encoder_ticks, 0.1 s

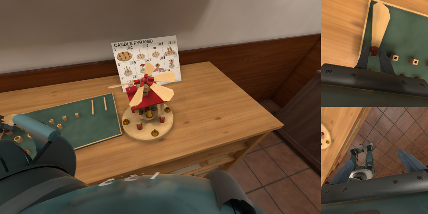R joints -16 142 43 83 -40 107 -152, 387 -286 535, 0 0 -100, 0 -100 0, 110. L joints 139 120 -125 48 -105 60 -21, 141 837 46, 28 28 -92, 70 -71 0, 26. Torso joints 444. Base. Head 23 46. Camera 104 31 553, 64 27 -72, 39 -92 0
1869,3665,2536,2989,1589,3270,324,110,3634,3416,631,2592,851,2735,1804,26,444,0,0,2048,2308,2570

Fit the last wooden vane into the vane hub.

1869,3665,2536,2989,1589,3270,324,110,3634,3416,631,2592,851,2735,1804,8,444,0,0,2048,2306,2569
